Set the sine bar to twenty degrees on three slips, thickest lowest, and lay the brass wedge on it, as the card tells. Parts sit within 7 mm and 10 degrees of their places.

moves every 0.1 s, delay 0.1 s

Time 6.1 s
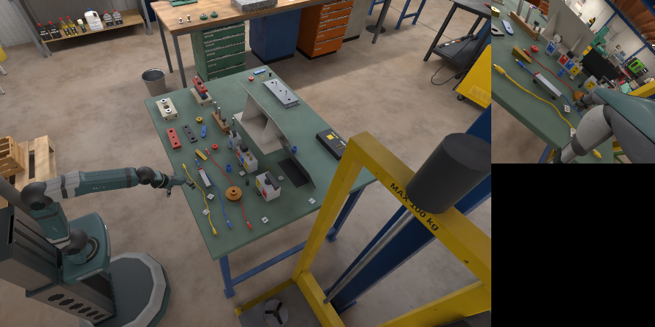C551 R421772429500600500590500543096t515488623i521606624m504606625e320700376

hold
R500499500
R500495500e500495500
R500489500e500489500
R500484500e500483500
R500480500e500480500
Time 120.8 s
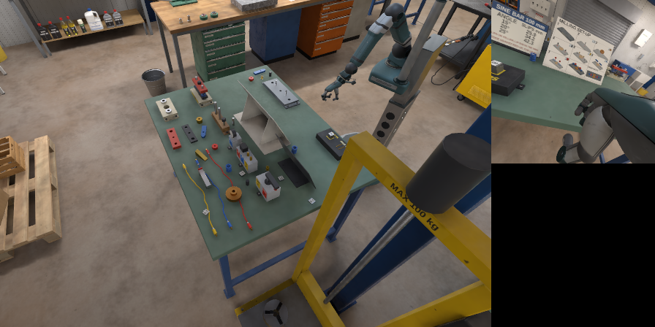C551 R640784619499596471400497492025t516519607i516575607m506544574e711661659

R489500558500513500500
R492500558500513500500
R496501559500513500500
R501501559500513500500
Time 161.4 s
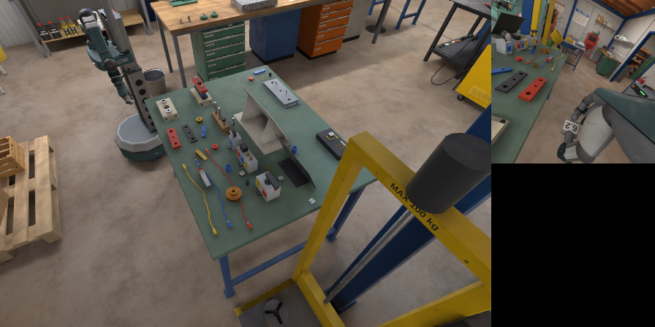C551 R324762587527596504520498402015t517523607i518562609m506544568e259676681

B494500497
B488500497
R501499501 B484500498
B479500499
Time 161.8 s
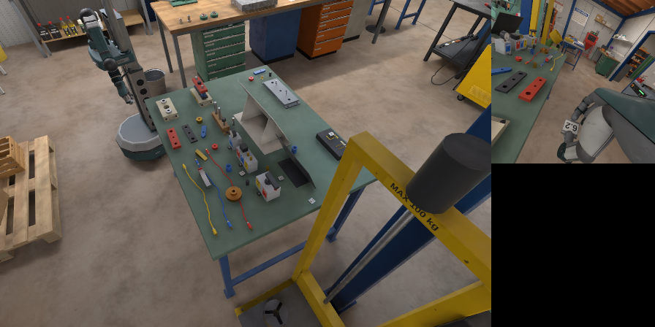C551 R325762588527596503519498402015t517523607i518562609m506544568e261676682

B474500500
B469500500
B465500500
B461500499
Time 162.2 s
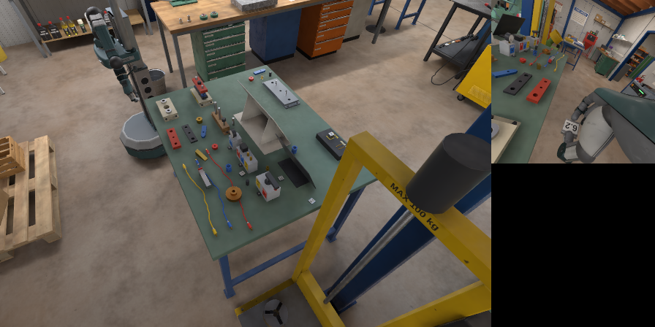C551 R333762595527596503517498402015t517523607i518562609m506544568e271676690

B457500498
B452500497
B449500496
B445500496
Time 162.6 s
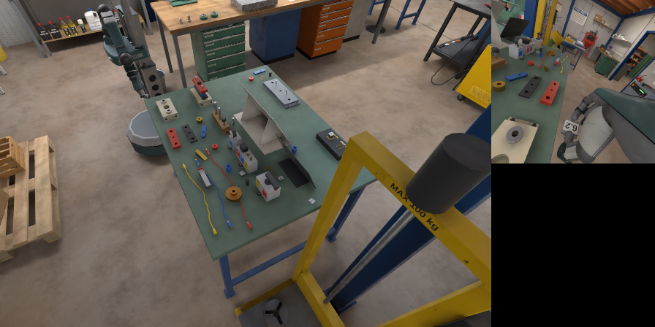C551 R344762603527596503516498401015t517523607i518562609m506544568e282676698

B442499495
Rt500501500i500496498 B439499494
B436500492
B433500490
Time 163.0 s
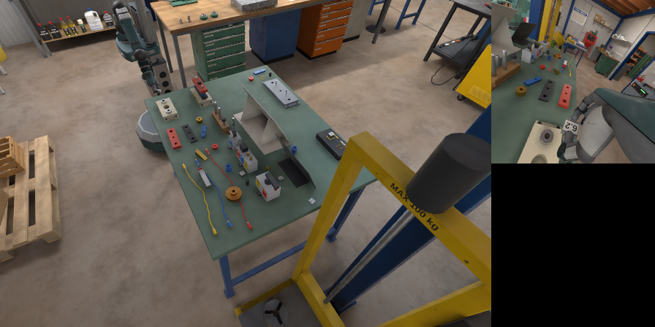C551 R362762616527596502514498401015t517523607i518562609m506544568e301676712

B430500491
B428500490
B426500489
B426500489
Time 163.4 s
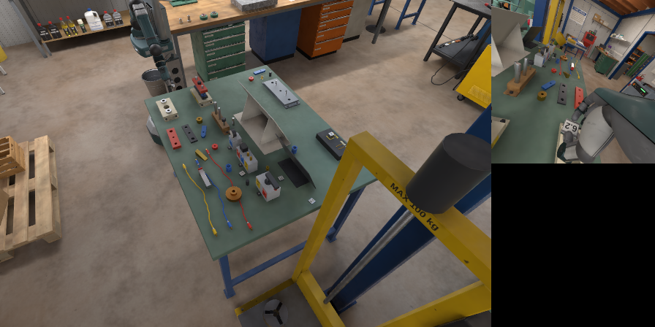C551 R382762630527596501511498401015t517523607i518561609m506544568e323676727

B424500489
B423501488
B422501488
B422501490
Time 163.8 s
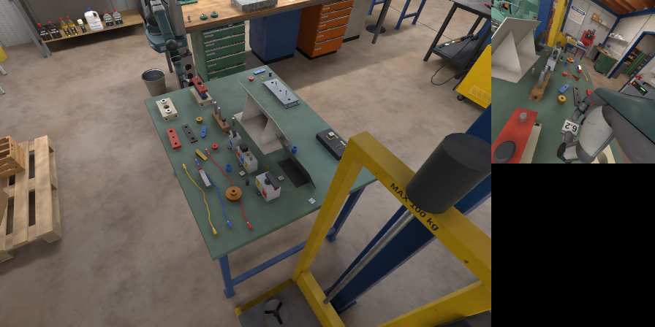C551 R407762646527596500508498400015t517523607i518561609m506544568e354676747

B422500491
B422500490
B422501489
B423501488
